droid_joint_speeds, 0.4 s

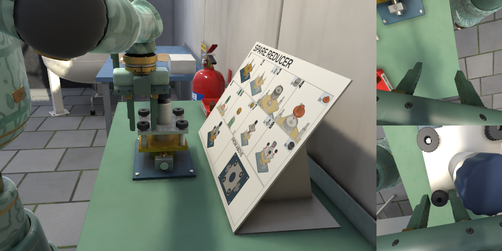R joints 75 18 -91 98 -141 104 135, 404 -34 970, 0 -1 -100, 100 6 0, 35. L joints 85 56 -91 127 114 -104 -12, 359 223 1049, 1 0 -100, -90 44 -1, 60. Torso joints 428. Base. Camera 421 -661 1225, 12 92 -38, 99 -13 2

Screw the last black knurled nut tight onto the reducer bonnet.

[0.28, 0.23, 0.02, 0.34, 0.21, 0.13, -0.39, 0.68, 0.00, -0.01, 0.00, 0.00, 0.00, 0.00, 0.01, 0.46, 0.000, 0.000, 0.000, 0.000]
